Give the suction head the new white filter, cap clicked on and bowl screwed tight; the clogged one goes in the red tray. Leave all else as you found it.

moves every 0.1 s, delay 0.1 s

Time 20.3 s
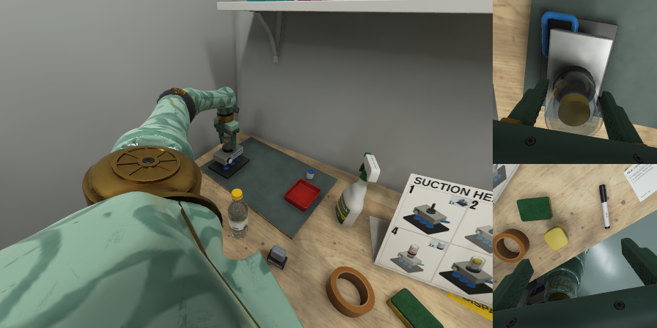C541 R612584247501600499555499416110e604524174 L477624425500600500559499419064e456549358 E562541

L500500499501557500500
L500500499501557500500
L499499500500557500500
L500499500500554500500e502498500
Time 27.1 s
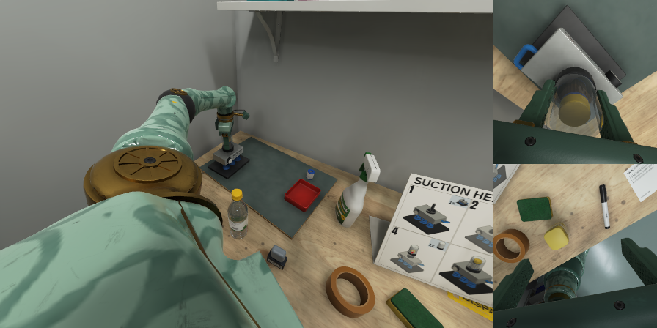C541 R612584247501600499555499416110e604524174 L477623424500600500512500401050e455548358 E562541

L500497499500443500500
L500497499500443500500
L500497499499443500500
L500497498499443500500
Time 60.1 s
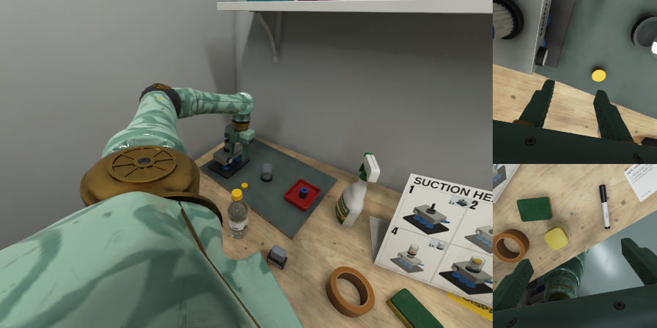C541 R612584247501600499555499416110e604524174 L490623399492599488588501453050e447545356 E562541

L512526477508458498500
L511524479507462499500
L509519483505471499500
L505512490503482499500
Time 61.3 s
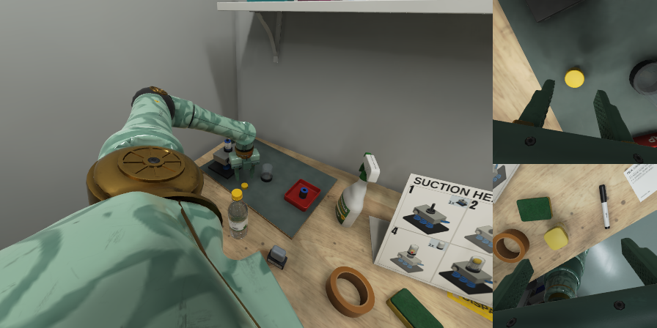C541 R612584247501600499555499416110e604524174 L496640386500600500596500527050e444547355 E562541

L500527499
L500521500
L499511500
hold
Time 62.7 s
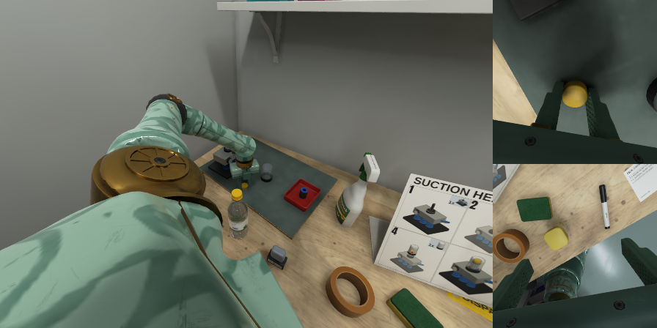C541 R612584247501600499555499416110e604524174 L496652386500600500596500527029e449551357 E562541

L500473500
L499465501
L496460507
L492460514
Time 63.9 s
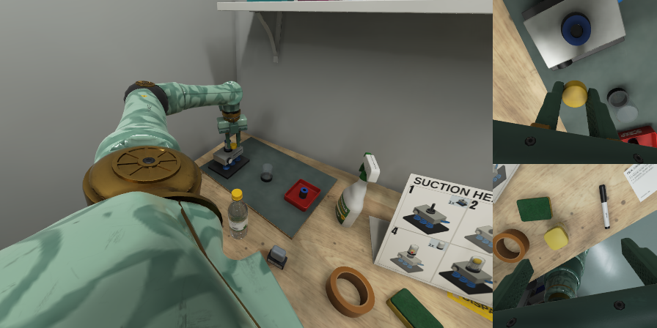C541 R612584247501600499555499416110e604524174 L483611413501600500596500526029e444544355 E562541

L485496530
L490499519
L495500509
L498500503
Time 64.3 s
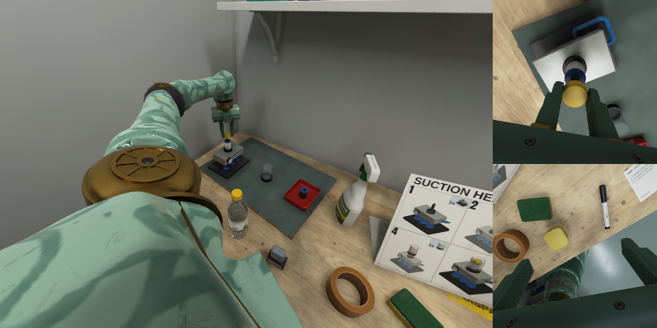C541 R612584247501600499555499416110e604524174 L477610424500600500596500526029e450545357 E562541

hold
hold
L500505500
L500509500
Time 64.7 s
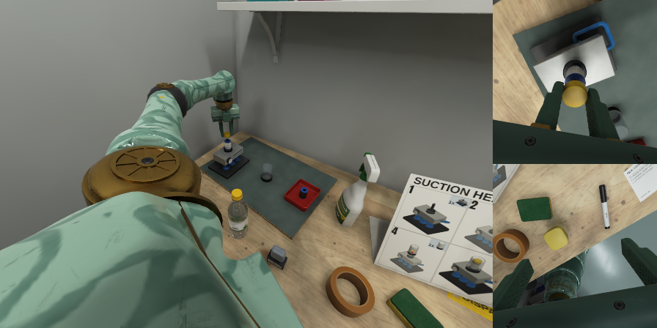C541 R612584247501600499555499416110e604524174 L477610425500600500596500526029e451545358 E562541

L500511500
L500510500
L500510500
L500509500
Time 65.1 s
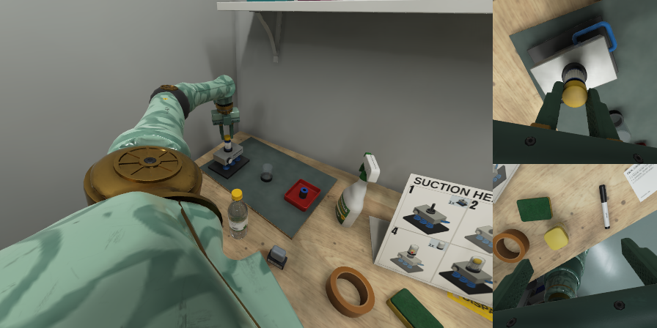C541 R612584247501600499555499416110e604524174 L477614425500600500596500527029e452547358 E562541

L500509500
L499509500
hold
hold
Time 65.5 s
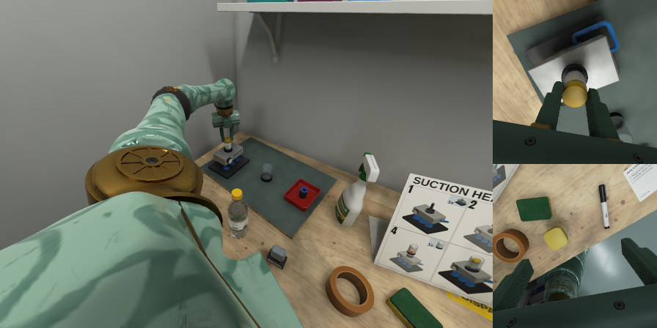C540 R612584247501600500555499416110e604524175 L477616425500600501596500527029e453548359 E562541

L500508501
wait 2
L500505501
L500503501
L500500501
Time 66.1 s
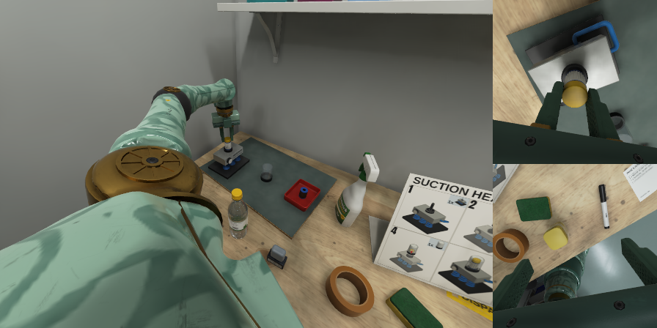C540 R612584247501600500555499416110e604524175 L477616425500600501596500527029e453548359 E562541

L499498501
L499497501
hold
hold
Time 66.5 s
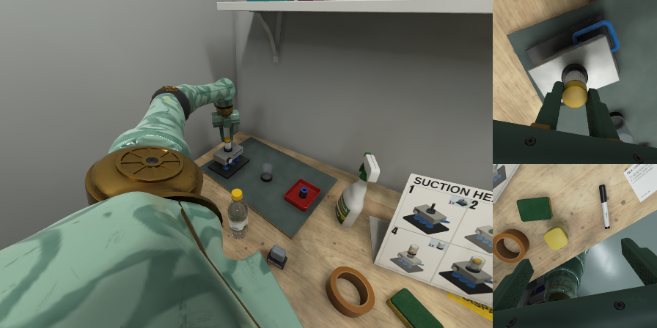C541 R612584247501600499555499416110e604524174 L477616425500600500596500526029e453547358 E562541

L500497501500500500523
hold
hold
hold
L499496500
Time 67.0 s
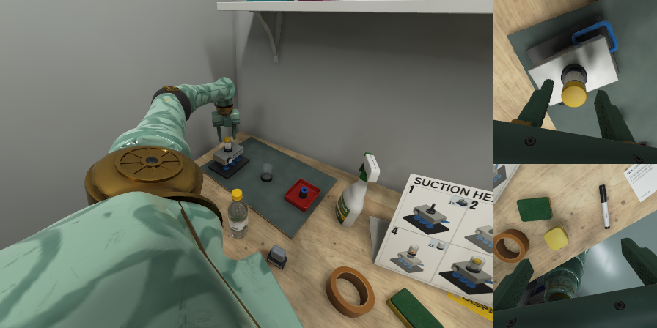C541 R612584247501600499555499416110e604524174 L477615425500600500596500526052e453547358 E562541

L499489500
L506484496500496500504
L520484488500491500500
L532492482500486500504
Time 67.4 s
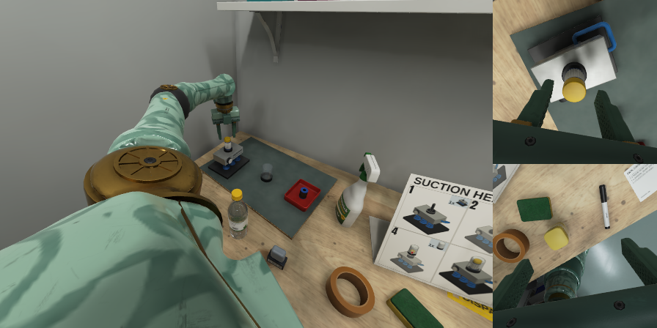C541 R612584247501600499555499416110e604524174 L478612425500600500596500528056e452546358 E562541

L539504478500483500500
L542514477500481500505
L542520477500481500500
L541521477500481499505
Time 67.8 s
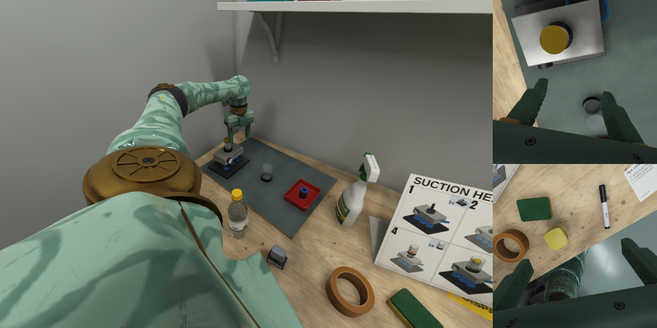C541 R612584247501600499555499416110e604524174 L493612416500600501587500550065e452546358 E562541

L541521477499482499500
L540520477500482499504
L539520478500483500500
L532517482500485500500
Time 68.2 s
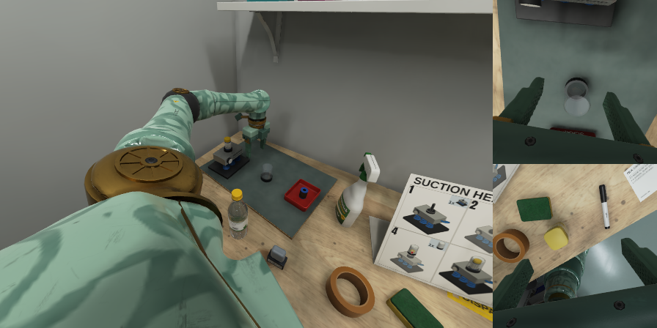C541 R612584247501600499555499416110e604524174 L511621407500600500570500571074e459549359 E562541

L523511488500490499500
L512505493500494499500
L505502496
L500500499500500500503
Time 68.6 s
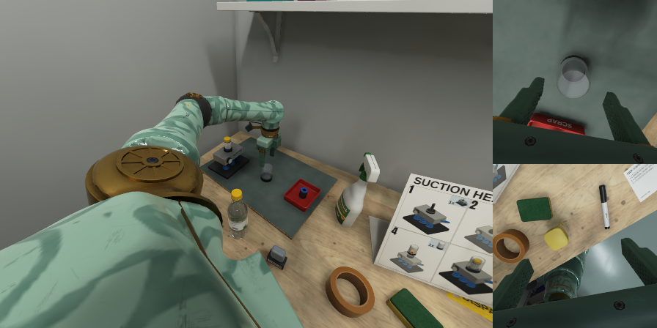C541 R612584247501600499555499417110e604524174 L521627401500600500557500582074e465552359 E562541

hold
hold
hold
hold
L501506499500500500493
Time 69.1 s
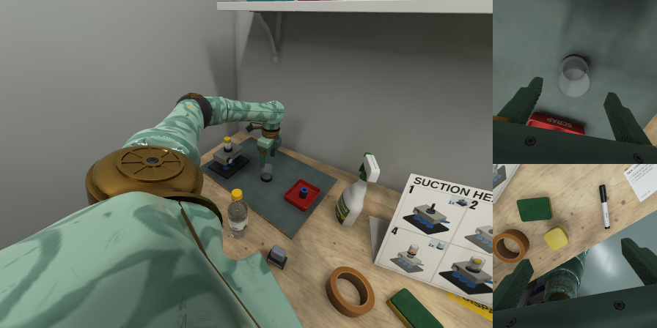C541 R612584247501600499555499416110e604524174 L521627401500600500557500582077e465552359 E562541

L502514499
L501523499
L500528500
L500530500e511509499
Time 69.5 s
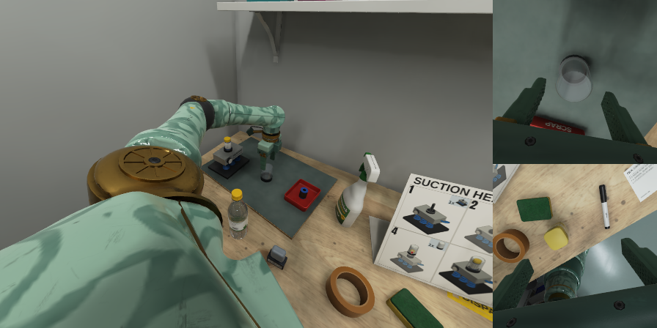C541 R612584247501600499555499416110e604524174 L522633401500600500557500582070e467554359 E562541

L500529499
L500524499
L500518499
L500509500
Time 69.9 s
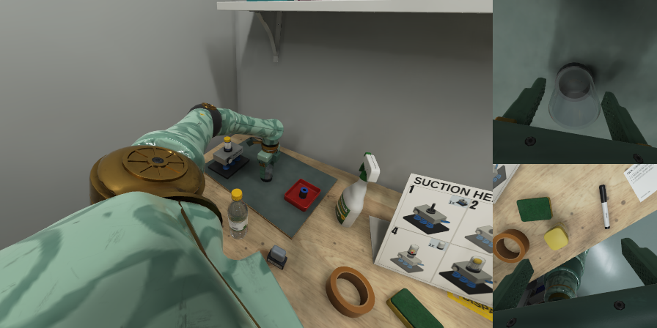C541 R612584247501600499555499416110e604524174 L521645400500600500557500582070e472558359 E562541

hold
hold
L500499500500500500460
L500499500500500500460
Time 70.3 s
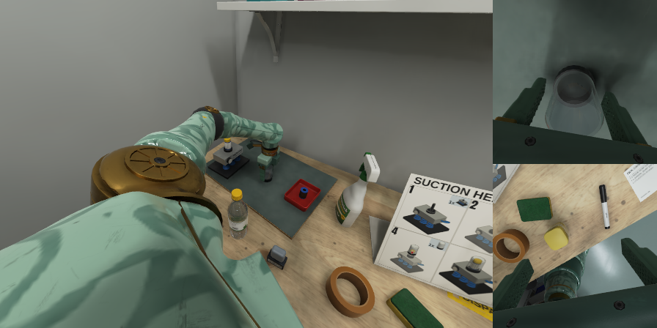C541 R612584247501600499555499416110e604524174 L522647400500600500557500582070e473560358 E562541

L500499500500500500460
L499499500500500500490
L499499500500500500490
L500500499500500500490
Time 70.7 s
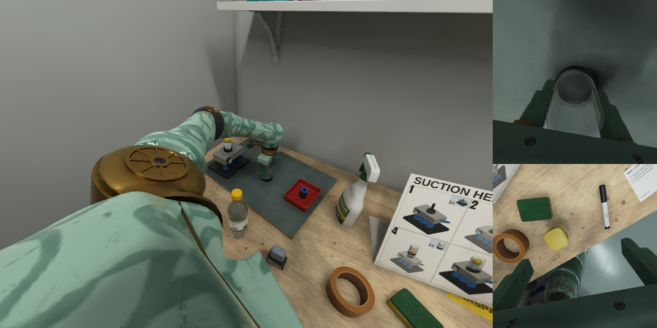C541 R612584247501600499555499416110e604524174 L521647401500600500557500582049e473560358 E562541

L500500499
hold
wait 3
L500492500
L500483500
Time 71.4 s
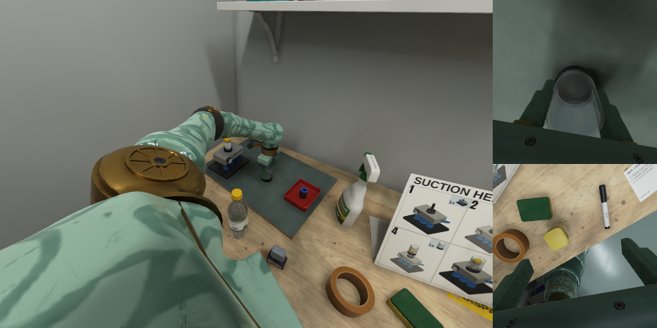C541 R612584247501600499555499416110e604524174 L522647400500600500557500582049e473560358 E562541

L499472500
L499465499
L497460500500499500500
L494459503500497500500
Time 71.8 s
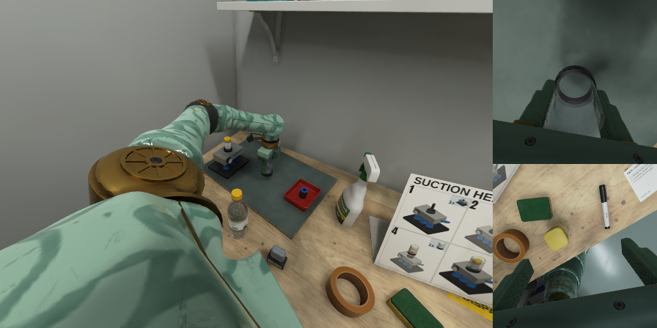C541 R612584247501600499555499416110e604524174 L522637400500600500557500582049e469555359 E562541

L483462509500492500500
L471467515499487500500
L464470519499484500500
L461470520499483500500
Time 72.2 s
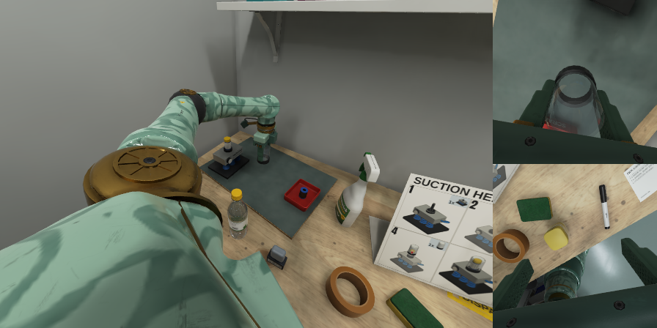C541 R612584247501600499555499416110e604524174 L515621404500600501548499588049e460549359 E562541

L461470520500483500500
L462471520500483501500
L462472520500483501500
L461475521500482500500
